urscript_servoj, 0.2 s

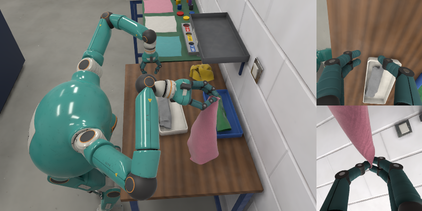R joints 132 88 -46 120 64 -96 -9, 532 -278 437, 94 -14 -31, 24 92 32, 0, tips 0 -6 143, 12 7 145, -12 6 145. L joints 141 95 -95 123 -67 90 55, 412 276 117, 0 0 -100, 100 -1 0, 40, tips 0 29 145, 12 -28 147, -12 -28 147. Torso joints 367. Base. Camera 232 -821 1045, 13 66 -74, 98 -21 -1
servoj([2.3052, 1.5433, -0.8054, 2.0935, 1.1217, -1.6823, -0.1497]) # right
rq_move(255) # right
set_thumb([0.000, -0.006, 0.143]) # right
set_index([0.012, 0.007, 0.145]) # right
set_middle([-0.012, 0.006, 0.145]) # right
servoj([2.4577, 1.6528, -1.6569, 2.1428, -1.1642, 1.5761, 0.9592]) # left
rq_move(175) # left
set_thumb([0.000, 0.029, 0.145]) # left
set_index([0.012, -0.028, 0.147]) # left
set_middle([-0.012, -0.028, 0.147]) # left
set_torso([0.367])
set_base([0.000, 0.000, 0.0000])

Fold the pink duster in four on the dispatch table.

servoj([2.3134, 1.4810, -0.8181, 2.0700, 1.0913, -1.6963, -0.1392]) # right
set_thumb([0.000, -0.001, 0.141]) # right
set_index([0.012, 0.002, 0.143]) # right
set_middle([-0.012, 0.002, 0.143]) # right
servoj([2.4572, 1.6527, -1.6571, 2.1418, -1.1641, 1.5754, 0.9582]) # left
rq_move(174) # left
set_base([-0.006, -0.011, -0.0084])
